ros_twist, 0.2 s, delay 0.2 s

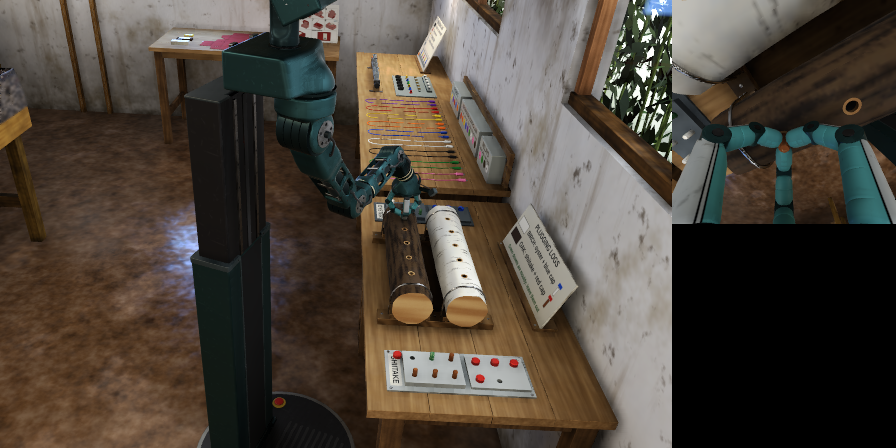R 221 518 131, 0 1 -100, -64 -76 -1, 7, tips 0 -11 136, 10 6 136, -11 6 136. Base. Camera 533 -1090 1063, -27 81 -51, 94 35 5

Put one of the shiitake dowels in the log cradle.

twist: {linear: {x: 0.000, y: 0.000, z: 0.000}, angular: {x: 0.00, y: 0.00, z: 0.00}}
gripper: {position: 0.010}
thumb: {thumb_x: 0.000, thumb_y: -0.017, thumb_z: 0.003}
index: {index_x: 0.011, index_y: 0.011, index_z: 0.002}
middle: {middle_x: -0.012, middle_y: 0.011, middle_z: 0.002}
cmd_vel: {linear: {x: 0.000, y: 0.000}, angular: {z: 0.00}}
